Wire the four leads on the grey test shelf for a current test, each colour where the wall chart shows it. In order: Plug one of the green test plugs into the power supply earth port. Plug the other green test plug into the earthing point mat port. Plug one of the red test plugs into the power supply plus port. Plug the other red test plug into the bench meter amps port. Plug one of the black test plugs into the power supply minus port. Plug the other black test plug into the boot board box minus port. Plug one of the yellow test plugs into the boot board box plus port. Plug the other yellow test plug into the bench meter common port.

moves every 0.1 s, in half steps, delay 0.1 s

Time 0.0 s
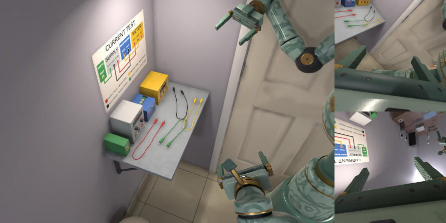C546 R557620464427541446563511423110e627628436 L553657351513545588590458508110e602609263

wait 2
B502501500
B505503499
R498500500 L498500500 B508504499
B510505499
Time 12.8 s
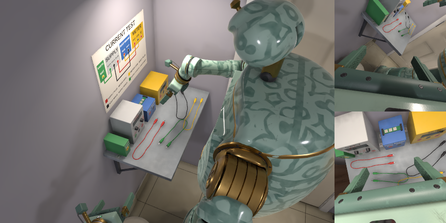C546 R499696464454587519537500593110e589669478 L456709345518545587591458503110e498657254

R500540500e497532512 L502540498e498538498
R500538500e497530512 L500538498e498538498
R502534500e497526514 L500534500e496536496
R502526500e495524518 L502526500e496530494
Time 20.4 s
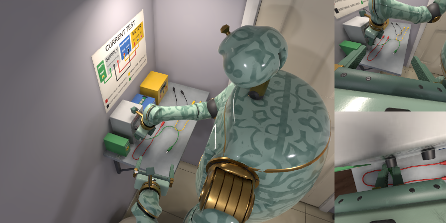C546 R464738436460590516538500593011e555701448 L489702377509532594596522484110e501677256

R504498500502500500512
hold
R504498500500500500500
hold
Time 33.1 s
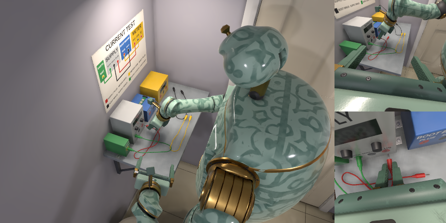C546 R477737451450584520537500593011e574701458 L489702377509532594596522484110e501677256

hold
hold
R496500500
R492500497500498498500
R490498499
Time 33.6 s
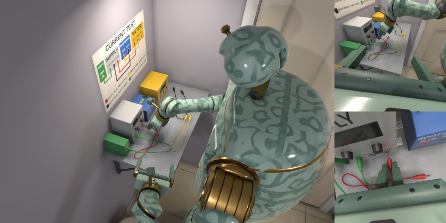C546 R476737451450584520537500593011e573701458 L489702377509532594596522484110e501677256

R490498503500500500500
R485498507
R479500510
R473500512
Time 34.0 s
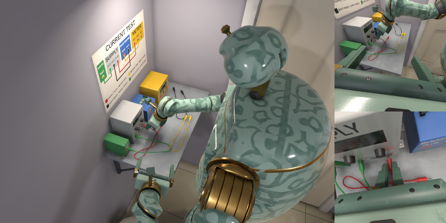C546 R474737451450585520536500593011e571701458 L489702377509532594596522484110e501677256

R473498512
R473496514
R481500509
R494498504
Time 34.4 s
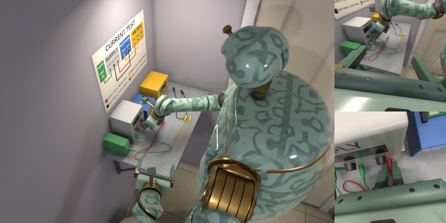C546 R472737452452586519536500593011e568700458 L490702377509532594596522484110e501677256

R502498500
R504498498
hold
hold
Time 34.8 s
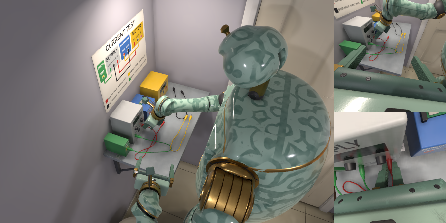C546 R472737452450585520537500593011e569700458 L489702378509532594596522484110e501677256

R502498498500500500512
hold
hold
hold
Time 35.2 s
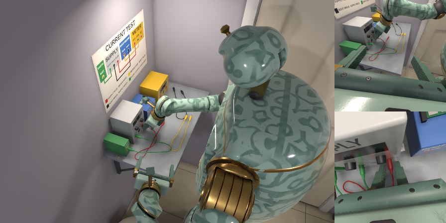C546 R472737452450584520537500593023e569701458 L489702377509532594596522484110e501677256

R502498500
R510482499500504500500
R520466498500514500500e504504494
R524468498498532498500e496514468
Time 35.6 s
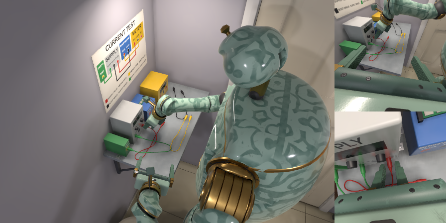C546 R474734452451584521539500592023e570701458 L489702377509532594596522484110e501677256

R524478500498550496500e485524437
R524484502498560496500
R524488504500562496500
R525492508498560496500
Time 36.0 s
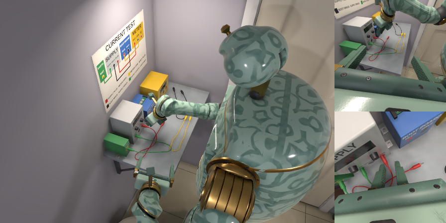C546 R479730452463586535570501572023e567705446 L489702377509532594596522484110e501677256

R525494512498560498500
R525496516498562498500
R527500518498562498500e465498437
R527502518498562498500e466494447
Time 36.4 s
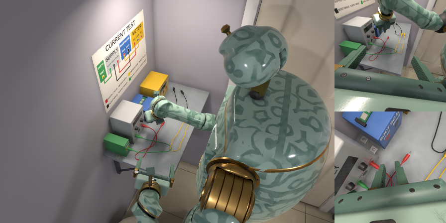C546 R485729456486588546596500529023e560707426 L489702377509532594596522484110e501677256

R527506520498560500500e465492459
R527510518498560500500e471492480
R529514518498560500500e474492496
R523518518498552500500e479492506
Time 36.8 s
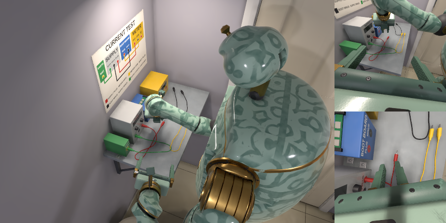C546 R490731460505589546599500489023e555706421 L489702377509532594596522484110e501677256

R517522517498544500500e482494505
R511522515498530500500e488496503
R509520511500518500500e498498504
R506512504
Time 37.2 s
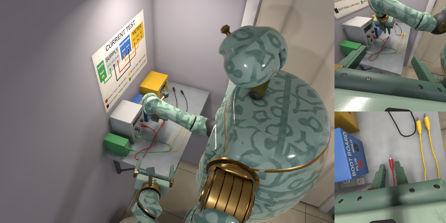C546 R493736463517590541592500461023e551705422 L489702377509532594596522484110e501677256

hold
R500500500
hold
R500502500498498500503
R500512500498490500500
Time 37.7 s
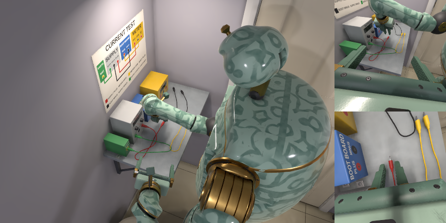C546 R493737464518590541592500460026e551704422 L489702377509532594596522484110e501677256

R502524500500482500500
R502532502500480502500
R500532502500484502500
R500528500500490500500
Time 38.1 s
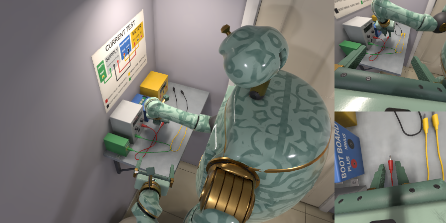C546 R493742464513590542596500471026e555706426 L489702377509532594596522484110e501677256

R500522500
R502516500
R500510500500500502474
hold
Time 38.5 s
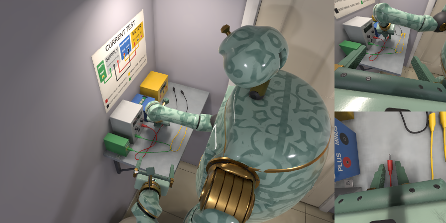C546 R493747464511590543597500474015e558706429 L489702377509532594596522484110e501677256

hold
hold
R502496500
R502476502498498500500e498500500
R501454508498492500500e498500500
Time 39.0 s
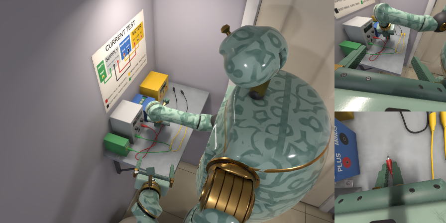C546 R493746464511590543597500474011e558706429 L489702377509532594596522484110e501677256

R502444520500472498500e513502517
R506444531502454498500e531502540
R511454539502444500500e547500564
R515466543500442500500e558494579
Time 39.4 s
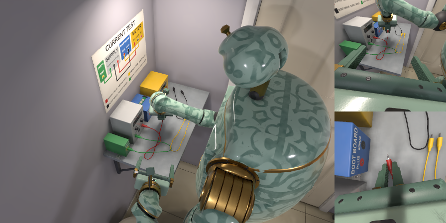C546 R494734469500589545600500499011e561707434 L489702377509532594596522484110e501677256

R516476551498442500500e565482595
R518484558498442500500
R519492562500442500500
R521498564500442500500
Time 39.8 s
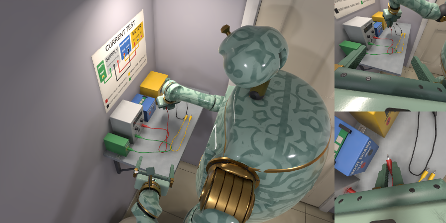C546 R497730480481589541591500542011e575703453 L489702377509532594596522484110e501677256

R521504564498440500500
R517508562498440502500
R514514557500442502500
R508520553500444502500
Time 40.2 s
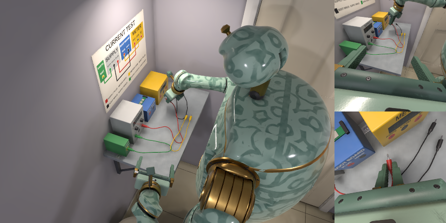C546 R502732494464589527559499581011e594687475 L489702377509532594596522484110e501677256

R498526550500456502500
R488530547500470502500
R481524535
R480514521500496500500
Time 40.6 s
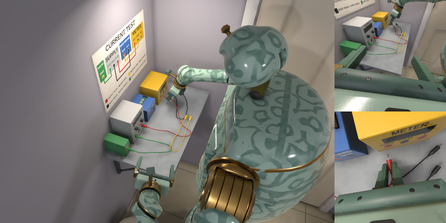C546 R500737503458589517538500593011e595682480 L489702377509532594596522484110e501677256

R487506507
hold
hold
hold
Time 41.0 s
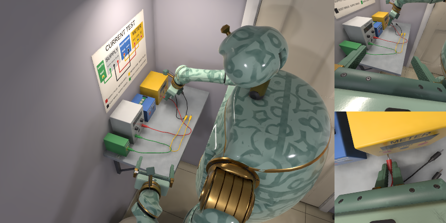C546 R498738504458589517537500593011e591683480 L489702377509532594596522484110e501677256

hold
hold
hold
hold
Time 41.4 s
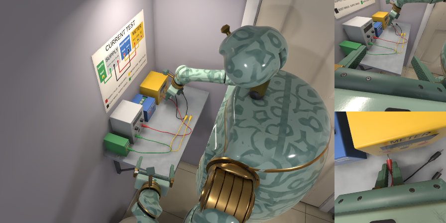C546 R498738504458589517537500593011e592683480 L489702377509532594596522484110e501677256

R498498502
R496496502
R492498501
R488498503
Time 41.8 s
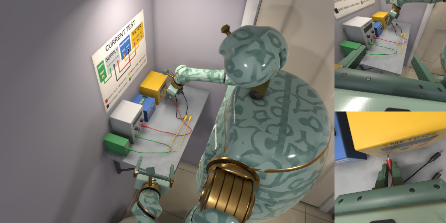C546 R497738504458589517537500593011e591683480 L489702377509532594596522484110e501677256

R483498507
R479498508498500500500
R475498510
R473498510
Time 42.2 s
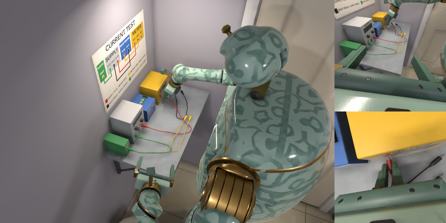C546 R494738505459590516537500593011e587684480 L490702377509532594596522484110e501677256

R475500510
R483498507
R494498504
R502498500
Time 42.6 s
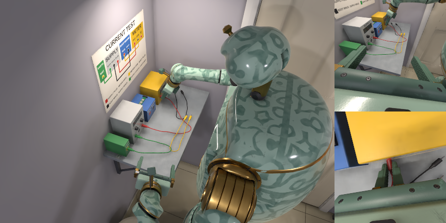C546 R493738506460590516537500593011e585684480 L490702377509532594596522484110e501677256

R502498498
hold
hold
R500498498500500500512
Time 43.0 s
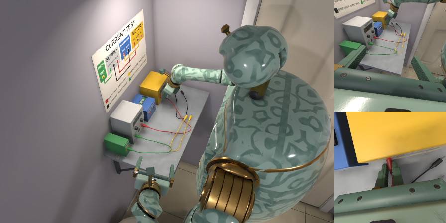C546 R493738506459590516537500593011e586684480 L489702377509532594596522484110e501677256

hold
hold
hold
R506490500502502500500
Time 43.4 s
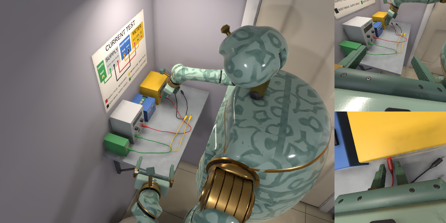C546 R493738505459590516537500593023e586684480 L489702377509532594596522484110e501677256

R516470501502504502500
R525460508502518502500
R533464519502538504500
R533474537504552506500e519506491
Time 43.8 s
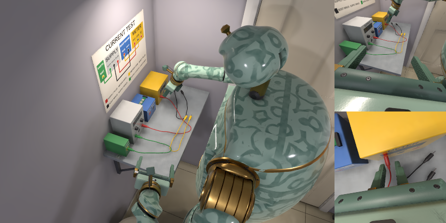C546 R498731508460588524551500586023e592681481 L489702377509532594596522484110e501677256

R532484553506556506500e507514486
R531494567506556504500
R530504581506558504500
R528518578508552505500
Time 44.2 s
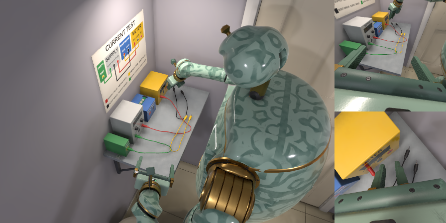C546 R505729522470586542582501558023e591684479 L489702377509532594596522484110e501677256

R523528566508542503500
R515532545504530500500
R510528527502516500500
R505518514502506500500
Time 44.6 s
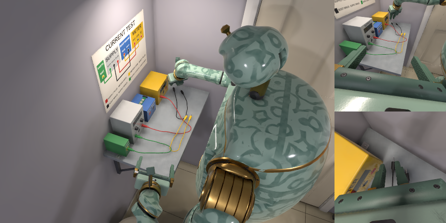C546 R508735532480584550593500538023e587687477 L489702377509532594596522484110e501677256

R504508504
hold
R500500500
hold
R500506498500502500503
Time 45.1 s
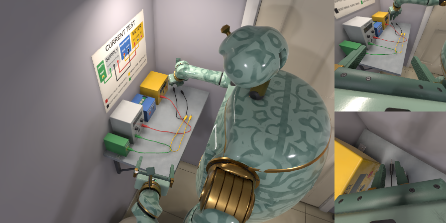C546 R509737533480584551593500536023e586687477 L489702377509532594596522484110e501677256

R500518496500504500500
R500528496500504500500
R500534496
R500532496500502500500
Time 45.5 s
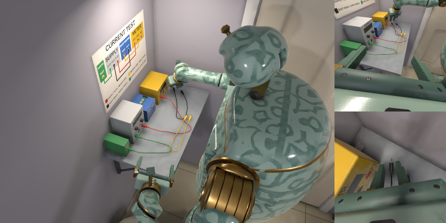C546 R509741533481584551594500534026e585689475 L489702377509532594596522484110e501677256

R502526498
R502516500
R500510500
R500506500
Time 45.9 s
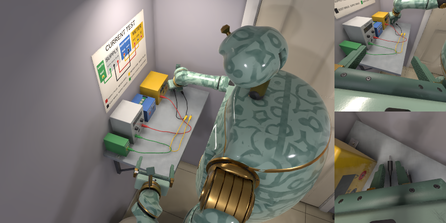C546 R509746532482584551594500533026e584690474 L489702377509532594596522484110e501677256

hold
hold
R500502500500500500474
hold
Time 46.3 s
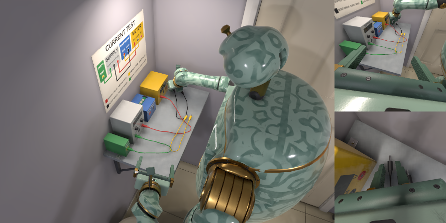C546 R509747532482584551594500533023e584690474 L489702377509532594596522484110e501677256

hold
hold
R502498498
R501480490
R500456480500496500500
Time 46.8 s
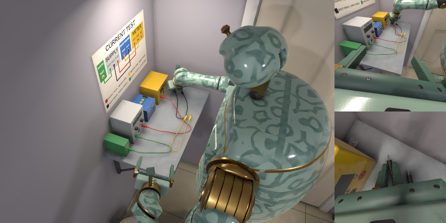C546 R509747532482584551594500533011e584690474 L489702377509532594596522484110e501677256

R493444455500484500500
R487444431500474500500
R480456414500468500500e532492500
R475468406500468500500e524496498
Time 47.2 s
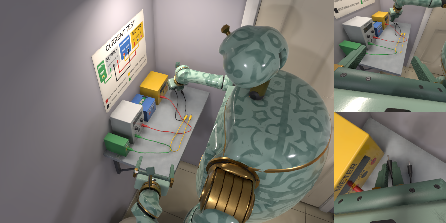C546 R507735521474583549589500546011e591689474 L489702377509532594596522484110e501677256

R473478402500472500500
R470484399500474500500
R468490399500474500500
R465494401498476500500
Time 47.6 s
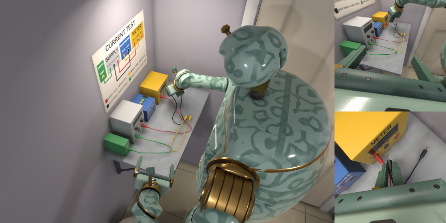C546 R502731502466583544579500562011e593691472 L489702377509532594596522484110e501677256

R465496401498478500500
R465500401500478500500
R463502401500478500500e472522474
R461504403500476500500e468520475
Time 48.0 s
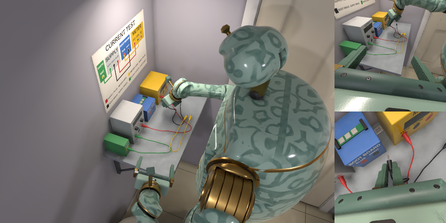C546 R494730478458583536565500576011e587697464 L489702377509532594596522484110e501677256

R461508403500474500500e468520471
R459510403498474500500e466518471
R457514404498472500500e464514475
R453520410500472500500e462512477
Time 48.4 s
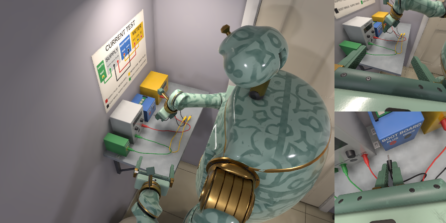C546 R485732457452584528550500587011e579701458 L489702377509532594596522484110e501677256

R453522428500478502500e460512477
R454522448498488502500e460510477
R462518473
R470510494500498500500
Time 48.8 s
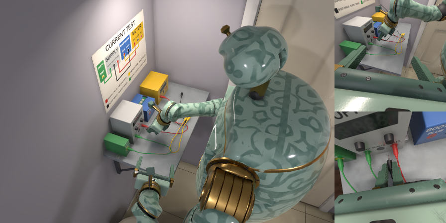C546 R476736443449583521538500592011e572703454 L489702377509532594596522484110e501677256

R486504501
R496500502
hold
hold
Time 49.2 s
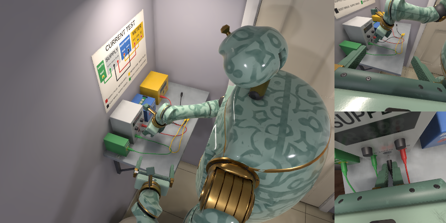C546 R472737442449583521537500593011e569703453 L489702377509532594596522484110e501677256

hold
hold
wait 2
R498498500
R494498500498500498500
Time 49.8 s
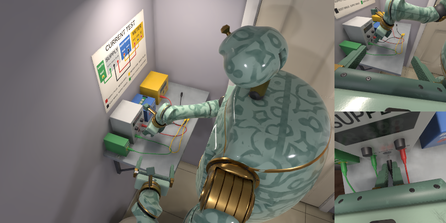C546 R472737442449583521537500593011e569703453 L489702377509532594596522484110e501677256

R492498501
R490498505
R488500505
R488500505
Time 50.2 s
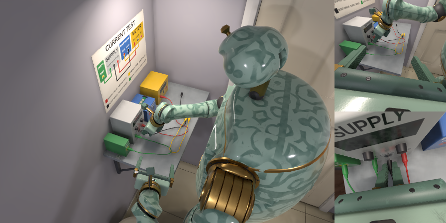C546 R470737443450584520537500593011e567703453 L489702377509532594596522484110e501677256

hold
hold
hold
hold
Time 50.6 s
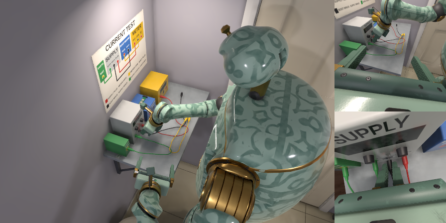C546 R469737443450584520537500593011e566702453 L489702377509532594596522484110e501677256

hold
hold
hold
hold
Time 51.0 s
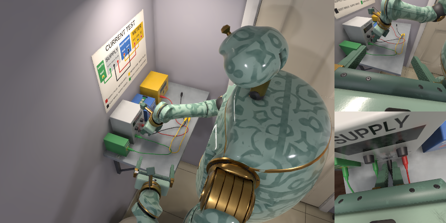C546 R469737443450584520537500593011e565702453 L489702377509532594596522484110e501677256

R483500507
R473500512
R475498510
R485498507
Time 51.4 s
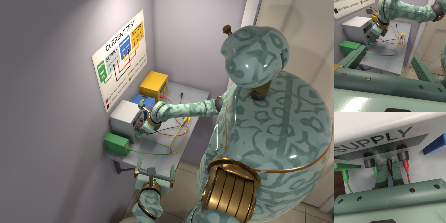C546 R468737444451585520537500593012e563702453 L490702377509532594596522484110e501677256

R496498504
R504498498
R506498498
hold
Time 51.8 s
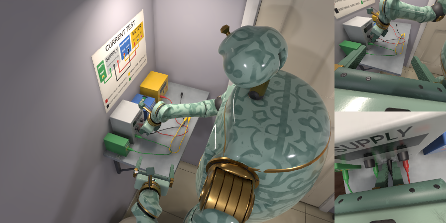C546 R468737444450584520537500593011e564702453 L489702378509532594596522484110e501677256

hold
R504498498500500500512
hold
hold
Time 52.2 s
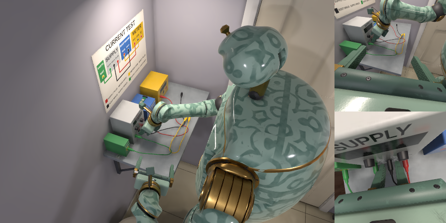C546 R468737444449584520537500593023e565702453 L489702377509532594596522484110e501677256

hold
R502496500
R514482505500504498500
R529466512500512498500
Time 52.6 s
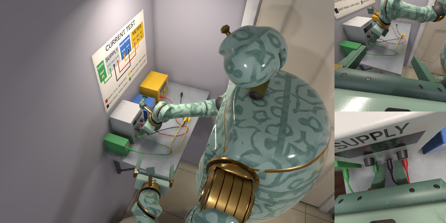C546 R469736444450584521538500592023e566702453 L489702377509532594596522484110e501677256

R542466527500532498500e517508483
R551474546498552498500
R557480565498560498500
R562486577498560496500
